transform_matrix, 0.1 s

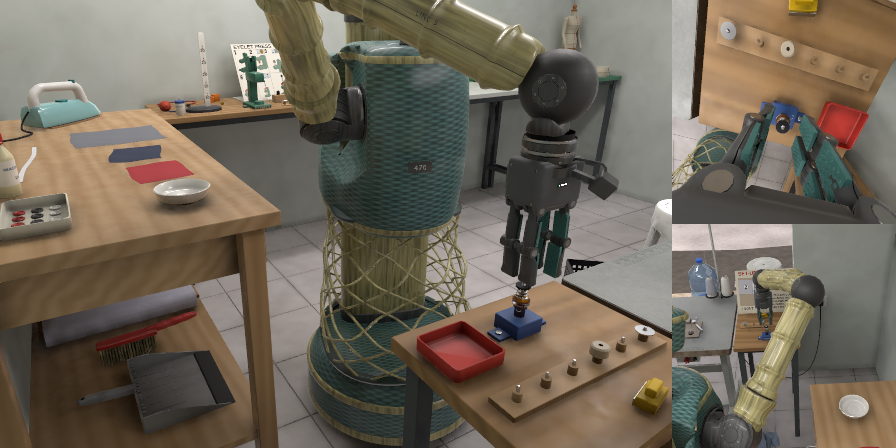R 797 -32 111, 1 0 -100, 34 -94 0, 35. Base. Camera 1362 -383 420, -92 13 -38, 15 99 -1
matrix: 0.940 0.340 0.010 0.797 0.340 -0.940 0.004 -0.032 0.011 -0.001 -1.000 0.111; gripper: 0.035
base: 0.000 0.000 0.000

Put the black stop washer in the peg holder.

matrix: 0.940 0.340 0.000 0.790 0.340 -0.940 0.001 -0.035 0.000 -0.001 -1.000 0.101
base: 0.000 0.000 -0.001
